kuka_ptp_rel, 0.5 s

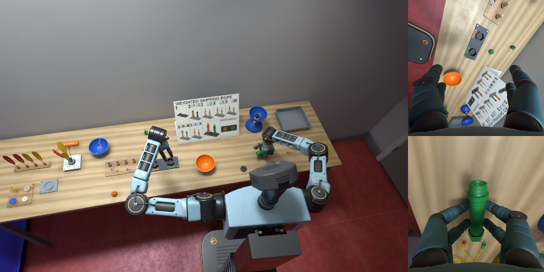R joints 79 31 -109 72 -98 68 -151, 541 -215 47, 3 -12 -99, 96 29 -1, 20, tips 19 -16 130, 19 20 131, -19 19 130, -19 -17 130. L joints 39 89 -22 112 -90 92 52, 442 424 335, 27 0 -96, 83 50 23, 112, tips 19 66 131, 19 -66 131, -19 -66 131, -19 66 131. Torso joints 767. Base. Camera -276 320 1541, 54 -8 -84, -9 -100 4

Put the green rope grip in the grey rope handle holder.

R: PTP_REL {A1 -1.35, A2 6.20, A3 9.74, A4 -5.56, A5 25.46, A6 8.71, A7 15.00}
R: GRIP(5.3)
L: PTP_REL {A1 -0.17, A2 0.10, A3 -0.12, A4 0.04, A5 -0.02, A6 -0.30, A7 0.00}
SET_torso({t1 1.2})
